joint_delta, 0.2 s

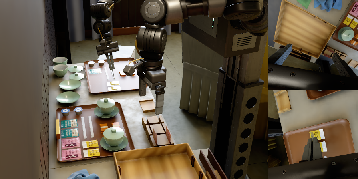R joints 77 59 -95 106 -64 7 59, 442 -322 129, -7 37 -93, 97 -20 -15, 2. L joints 124 38 -131 88 -73 27 134, 564 386 345, 0 0 -100, 0 -100 0, 110. Torso joints 805. Base. Camera 1005 1289 949, -34 -80 -49, -92 39 0

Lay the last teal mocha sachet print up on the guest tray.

R521527468393479573382502 L498500500499501499500500 T501 B500500500
